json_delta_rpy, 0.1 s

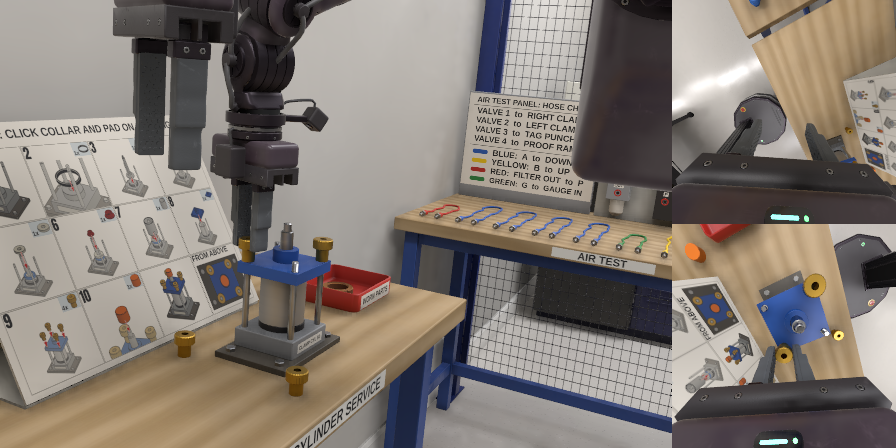R 513 -32 145, 0 0 -100, -95 30 0, 24. L 378 276 292, 0 0 -100, 88 -48 0, 62. Base. Camera 26 678 358, 45 -87 -21, -88 -48 8

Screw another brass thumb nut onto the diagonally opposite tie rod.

{"right": {"position": {"x": -0.1, "y": 0.0, "z": 0.0}, "rotation": {"roll": 0.1, "pitch": -0.3, "yaw": -12.0}, "grip": 0.00}}
